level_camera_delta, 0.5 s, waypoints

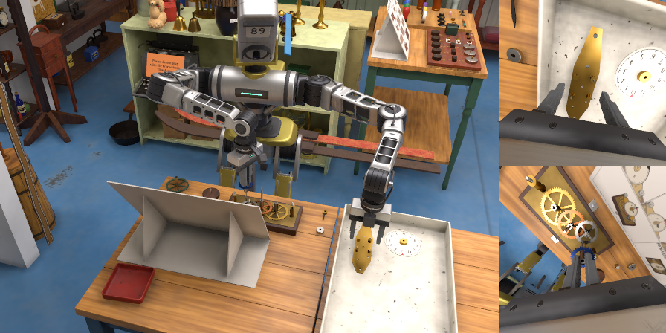R -17 920 1172, 0 100 0, -67 0 -75, 10. L 338 1000 1004, 0 100 0, 96 0 -28, 66. Base. Camera 1049, 0 59 80, 100 0 0

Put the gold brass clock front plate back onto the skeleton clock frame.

R501506501500500500490 L500507501
